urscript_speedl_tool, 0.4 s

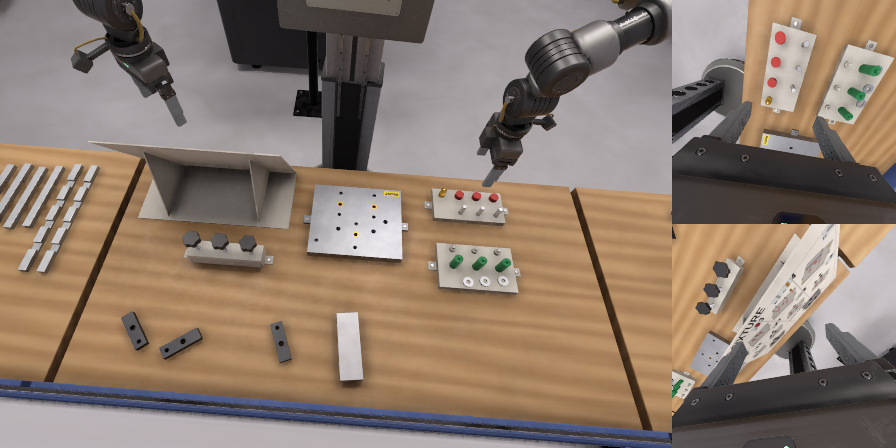R -344 524 564, 0 100 0, -74 0 67, 110. L 382 657 526, 0 100 0, -7 0 -100, 86. Base. Camera 857, 3 88 48, 100 -3 0

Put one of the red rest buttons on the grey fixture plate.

speedl(in_tool([0.000, 0.000, 0.000, 0.00, 0.00, 0.00]), a=5) # right
rq_move(0) # right
speedl(in_tool([0.001, -0.056, 0.219, 0.00, 0.00, 0.00]), a=5) # left
rq_move(163) # left
set_base([0.000, 0.000, 0.000])
